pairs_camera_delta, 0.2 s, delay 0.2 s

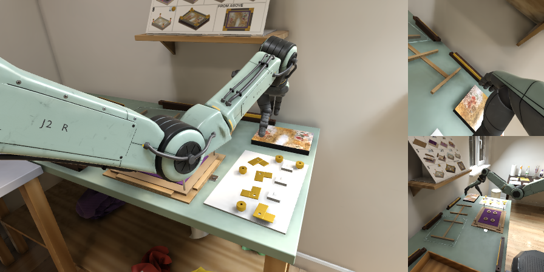R 191 -41 793, 2 89 45, 28 -44 85, 115, tips 20 -29 138, 27 139 140, 5 139 141, -16 141 137. Base. Camera 411, -3 -89 -46

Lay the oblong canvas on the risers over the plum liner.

position x=+70 y=+12 z=+22 rotation rx=+0.7 ry=+9.6 rz=+4.1 thumb thumb_x=+0 thumb_y=+2 thumb_z=+1 index index_x=+0 index_y=+1 index_z=-1 middle middle_x=+0 middle_y=+1 middle_z=+0 ring ring_x=+0 ring_y=+0 ring_z=+0
